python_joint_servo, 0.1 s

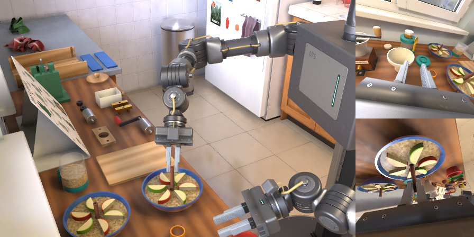R joints 82 17 -82 86 -49 -4 83, 616 53 109, 24 67 -71, -94 33 0, 11. L joints 47 69 -67 132 2 -56 -101, 569 332 143, 94 -8 -34, -9 -100 0, 31. Torso joints 638. Camera 822 929 816, -21 -83 -51, -97 25 -1
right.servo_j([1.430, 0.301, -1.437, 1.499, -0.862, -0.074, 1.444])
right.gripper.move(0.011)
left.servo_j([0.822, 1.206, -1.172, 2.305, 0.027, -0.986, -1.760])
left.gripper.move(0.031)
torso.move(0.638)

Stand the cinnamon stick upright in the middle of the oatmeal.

right.servo_j([1.421, 0.300, -1.440, 1.493, -0.856, -0.076, 1.435])
right.gripper.move(0.007)
